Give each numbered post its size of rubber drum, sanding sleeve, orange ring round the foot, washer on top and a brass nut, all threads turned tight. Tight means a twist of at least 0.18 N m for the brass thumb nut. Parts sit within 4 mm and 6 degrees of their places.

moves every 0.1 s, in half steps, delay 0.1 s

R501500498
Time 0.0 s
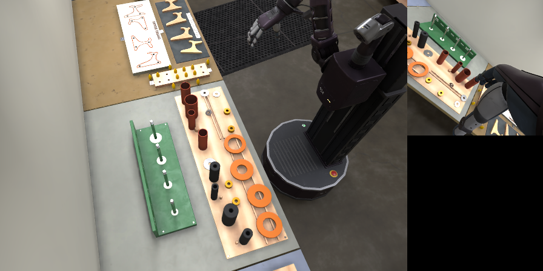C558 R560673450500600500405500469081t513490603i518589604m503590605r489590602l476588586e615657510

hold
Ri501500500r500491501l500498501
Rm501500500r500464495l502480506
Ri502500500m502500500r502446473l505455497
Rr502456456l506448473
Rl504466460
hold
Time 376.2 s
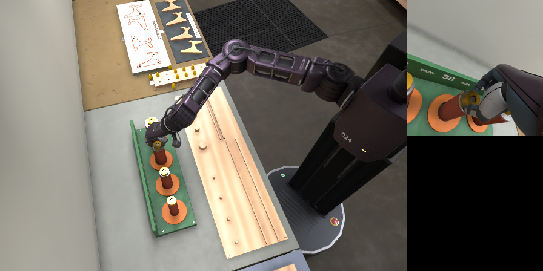C558 R465724374499600498401499512012t511522604i513556605m506538553r491536547l482535542e533666423

R504498501
Rt507522492i503478492
Rt500499500i500499500
Rt500498500i500502500
Rt500496500i499504500
Rt501492500i499507500m500499502r500500501l500500501
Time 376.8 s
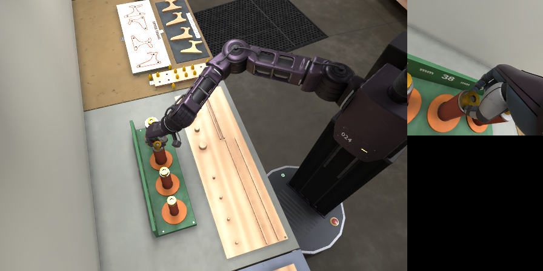C558 R465724374499600498401499513016t510520604i514559605m506538553r491536547l482535542e533666423

Rt502493500i499508500m500499506r500499504l500498504
Rt502496501i499505500m500498506r500499503l500499503
R502498499i499500500m500499506r500499505l501498505
Rt501501500m500500504r500500503
Ri500498500r500501503l501499503
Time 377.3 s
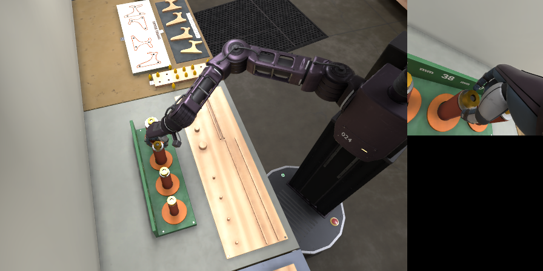C558 R465724374499600498401499513025t512513605i512566605m506536560r491535552l482533547e533666423

Rr500500502
Rm500500501l500500501
Rl500500501
Rr500499501
hold
R504490499
R506478500
R518462505500496500500t500489500i500511500
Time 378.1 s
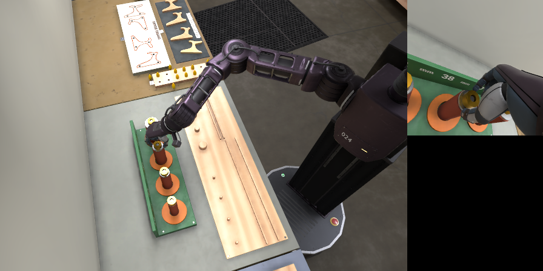C558 R465723374499600498401499513023t513514604i513564605m506536562r491534555l482533550e533665423

R536452510500492500500
R557444517502488499500
R568440520502484499500t500496500
R568444520502484499500
R563452517501484498500
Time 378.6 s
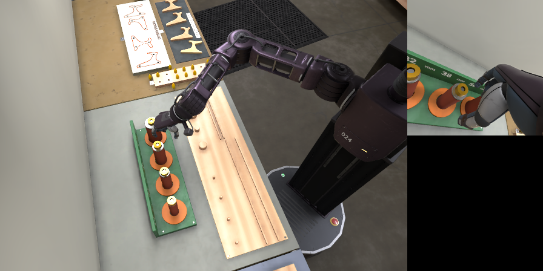C558 R477710378499600499400499503039t512503604i512575605m506536562r491534555l482533550e539662436

R552464514501488498500
R538480510
R523492506
hold
hold
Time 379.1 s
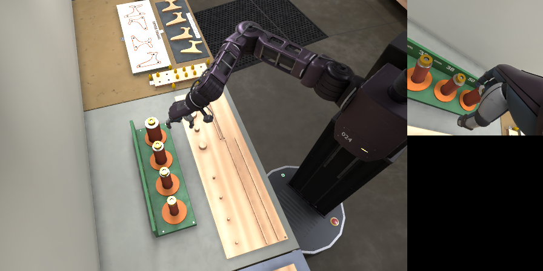C558 R487704381500600500400500497040t512503604i512575605m506536562r491534555l482533550e543662442

R501500498500498500500
hold
hold
hold
hold
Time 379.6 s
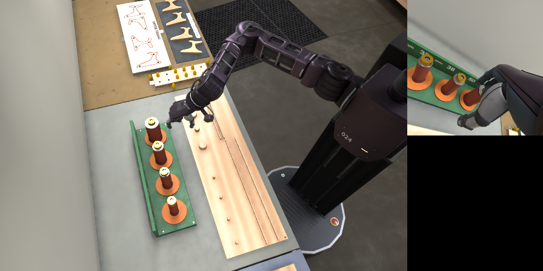C558 R487704381500600500400500496040t512503604i512575605m506536562r491534555l482533550e543663442

hold
R501500498
hold
hold
hold
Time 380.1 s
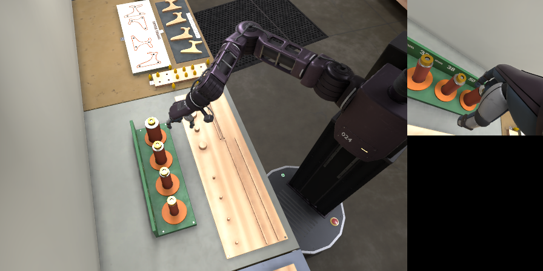C558 R487704380500600500400500496040t512503604i512575605m506536562r491534555l482533550e543663442

done
